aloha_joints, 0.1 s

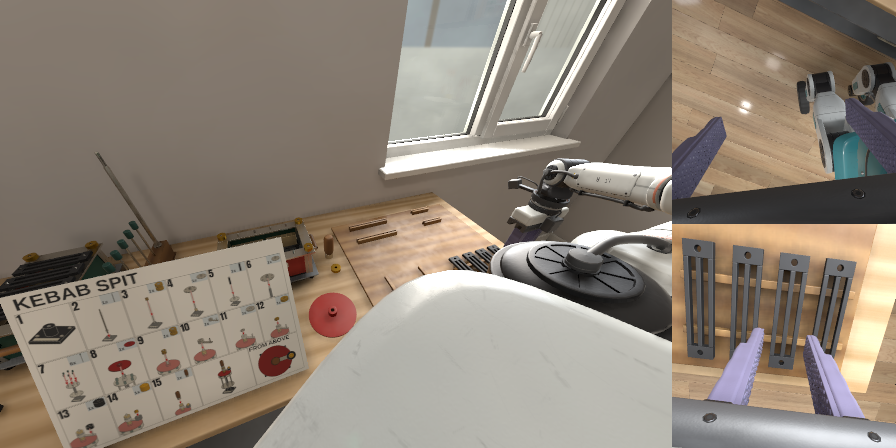R joints 79 129 -103 72 -76 73 -26, 3 -751 84, 0 1 -100, -56 -83 -1, 43. L joints 12 127 26 129 -37 92 -135, 248 279 365, 0 0 -100, 0 -100 0, 128. Torso joints 337. Base. Head -52 38. Camera 123 -68 559, 49 -62 -61, -79 -61 0
[0.208, 2.224, 0.455, 2.247, -0.653, 1.608, -2.358, 1.00, 1.385, 2.246, -1.795, 1.256, -1.330, 1.267, -0.448, 0.34, 0.337, 0.000, 0.000, 0.000, -0.909, 0.658]

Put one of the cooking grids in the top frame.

[0.209, 2.223, 0.455, 2.248, -0.654, 1.608, -2.357, 1.00, 1.420, 2.223, -1.881, 1.243, -1.332, 1.201, -0.446, 0.34, 0.337, 0.000, 0.000, 0.000, -0.909, 0.658]
